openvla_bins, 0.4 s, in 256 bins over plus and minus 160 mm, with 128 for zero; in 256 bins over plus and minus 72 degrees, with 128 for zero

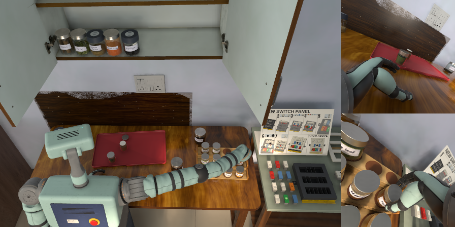R 412 260 1727, 4 69 72, 38 -68 63, 51, tips 12 6 105, 17 70 105, 3 69 106. L -402 381 1751, 93 6 37, 22 70 -68, 66, tips 13 0 104, 18 -78 105, 4 -79 105. Base. Camera 2267, -4 -69 -73

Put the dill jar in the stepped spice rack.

128 124 125 128 128 128 184 129 129 128 128 129 128 128 129 128 128 128 128 128 128 128 210 128 128 128 128 128 128 128 128 128 128 128 128
